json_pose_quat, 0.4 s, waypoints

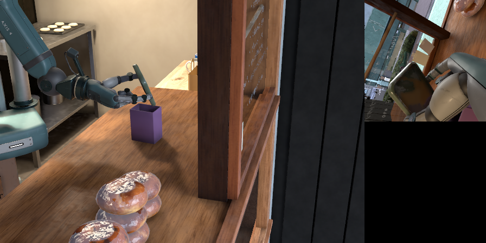R 372 406 154, 11 99 12, 91 -6 -41, 48, tips 14 4 125, 15 89 126, 7 45 63. Camera 1442 -37 544, -82 43 -39, 47 88 -2
{"arm": {"position": [0.372, 0.406, 0.154], "rotation": [0.603, -0.578, -0.328, -0.441], "gripper": 0.048, "thumb": [0.014, 0.004, 0.125], "index": [0.015, 0.089, 0.126], "middle": [0.007, 0.045, 0.063]}}

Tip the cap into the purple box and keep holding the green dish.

{"arm": {"position": [0.377, 0.401, 0.155], "rotation": [0.500, -0.609, -0.441, -0.431], "gripper": 0.032, "thumb": [0.015, 0.025, 0.124], "index": [0.016, 0.068, 0.125]}}
